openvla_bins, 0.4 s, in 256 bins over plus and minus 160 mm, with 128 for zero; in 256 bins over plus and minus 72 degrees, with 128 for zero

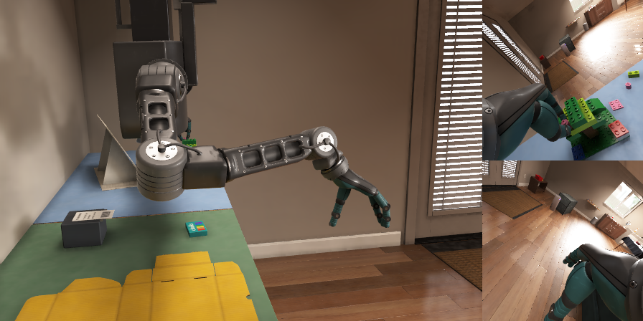R 278 144 1111, 3 97 23, 100 -4 4, 96, tips 15 -12 123, 21 106 124, 4 106 125, -13 107 122. L -268 -109 2214, 11 97 23, -99 13 -9, 4, tips 15 -32 125, 16 -57 126, 7 -45 64, -10 -43 56. Base. Camera 1334, -3 -97 -23

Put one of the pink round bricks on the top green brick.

128 128 128 128 128 128 255 128 128 128 128 128 128 128 128 128 128 128 128 128 133 128 128 128 128 0 129 124 126 130 132 126 128 128 128 128 128 128 128 128 128
